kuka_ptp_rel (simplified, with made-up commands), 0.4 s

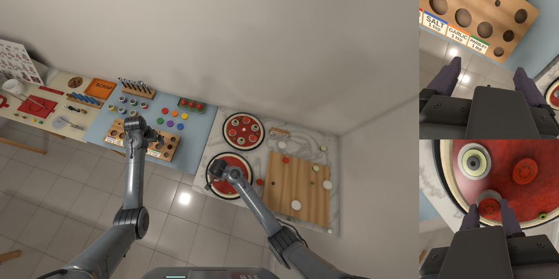R joints 3 4 -32 82 -30 -81 85, 354 -40 887, 0 0 -100, -40 -92 0, 39. L joints 14 2 6 84 3 -98 -9, 510 303 1007, 0 0 -100, 0 -100 0, 94. Torso joints 754. Base. Head 0 68. Camera 217 0 1782, 37 0 -93, 0 -100 0

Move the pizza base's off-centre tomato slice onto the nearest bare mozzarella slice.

R: PTP_REL {A1 0.95, A2 0.40, A3 -1.48, A4 -2.62, A5 1.27, A6 2.23, A7 -0.01}
R: GRIP(43.6)
